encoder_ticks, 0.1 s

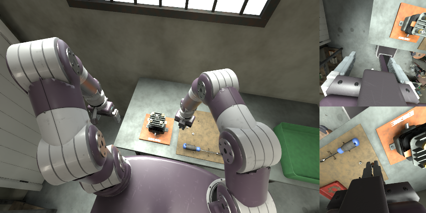R joints -24 39 35 89 0 17 -140, 405 -34 942, 0 0 -100, 28 96 0, 9. L joints 31 -1 43 112 0 27 -31, 300 333 1084, -1 0 -100, 0 -100 0, 94. Torso joints 859. Base. Camera 11 16 1722, 54 11 -84, 21 -98 0
1773,2494,2448,3055,2044,2241,460,9,2400,2036,2539,3318,2046,2351,1700,94,859,0,0,2048

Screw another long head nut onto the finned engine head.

1732,2468,2403,3040,2046,2329,367,0,2400,2036,2539,3319,2047,2350,1699,94,859,0,0,2048
